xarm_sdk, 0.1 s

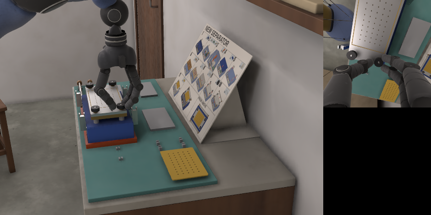R 658 -80 134, -1 0 -100, 97 26 -1, 21, tips 0 -22 176, 15 22 178, -15 21 178. Base. Camera 577 -1286 650, 15 90 -41, 98 -18 -2
arm.set_servo_cartesian([657.9, -79.8, 133.8, -179.6, -0.2, 105.0])
arm.set_gripper_position(116)
arm.move_thumb(0.0, -21.8, 176.1)
arm.move_index(15.2, 21.8, 177.8)
arm.move_middle(-15.2, 21.2, 178.0)
base.move(0.0, 0.0, 0.0)

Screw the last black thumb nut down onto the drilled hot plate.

arm.set_servo_cartesian([658.9, -79.9, 134.4, -179.6, -0.3, 117.0])
arm.set_gripper_position(123)
arm.move_thumb(0.0, -22.0, 176.0)
arm.move_index(15.2, 23.0, 177.8)
arm.move_middle(-15.2, 22.0, 178.0)
